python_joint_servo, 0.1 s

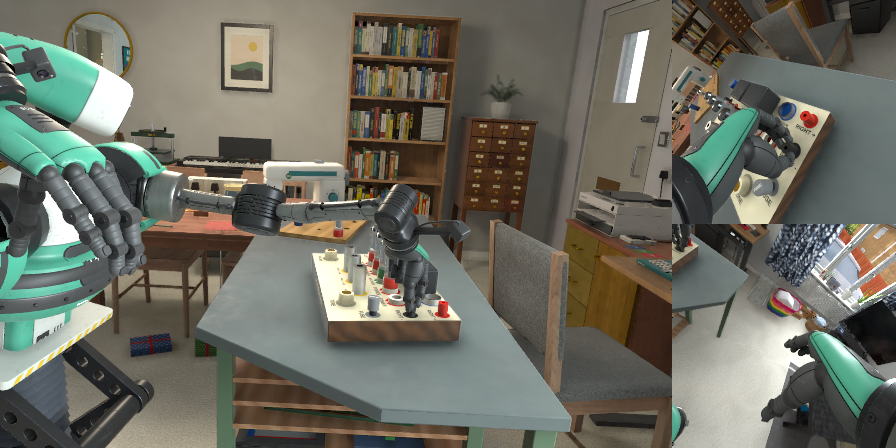R joints 136 92 -72 128 -79 103 -143, 343 -328 286, 1 0 -100, 100 0 1, 96, tips 15 -12 123, 21 106 124, 4 106 125, -13 107 122, -28 104 102. L joints 93 6 -64 46 30 -113 99, 671 151 74, -1 -1 -100, -26 -97 1, 11, tips 16 -33 123, 24 -60 125, 6 -59 124, -10 -40 60, -21 -40 54. Torso joints 199. Base. Camera 643 -729 433, -13 96 -24, 99 15 5
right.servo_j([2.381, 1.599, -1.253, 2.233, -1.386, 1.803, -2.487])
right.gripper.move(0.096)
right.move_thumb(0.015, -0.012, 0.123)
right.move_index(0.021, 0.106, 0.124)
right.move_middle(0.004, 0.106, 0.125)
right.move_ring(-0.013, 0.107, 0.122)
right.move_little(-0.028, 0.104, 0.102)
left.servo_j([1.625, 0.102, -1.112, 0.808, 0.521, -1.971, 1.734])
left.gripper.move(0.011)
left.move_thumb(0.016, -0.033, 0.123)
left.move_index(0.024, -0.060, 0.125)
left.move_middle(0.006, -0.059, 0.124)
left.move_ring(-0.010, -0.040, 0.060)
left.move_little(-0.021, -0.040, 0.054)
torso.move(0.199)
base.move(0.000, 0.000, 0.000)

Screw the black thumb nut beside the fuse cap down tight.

left.servo_j([1.622, 0.109, -1.113, 0.824, 0.523, -1.970, 1.727])
left.gripper.move(0.000)
left.move_thumb(0.016, -0.046, 0.120)
left.move_index(0.022, -0.052, 0.122)
left.move_middle(0.006, -0.053, 0.122)
left.move_ring(-0.010, -0.041, 0.057)
left.move_little(-0.021, -0.040, 0.052)
